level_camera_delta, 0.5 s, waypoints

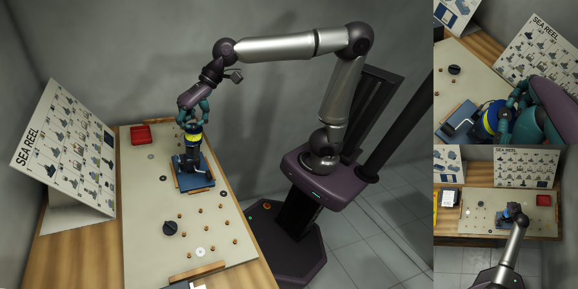R -34 410 558, 6 99 -11, -87 0 -50, 9, tips 18 29 107, 18 63 108, 7 44 65, -10 41 58, -21 41 53. Base. Camera 1484, 6 64 77, 100 -9 0

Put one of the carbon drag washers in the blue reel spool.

R500503500500500500502t500497501i500502500m500500500r500499501l500500500
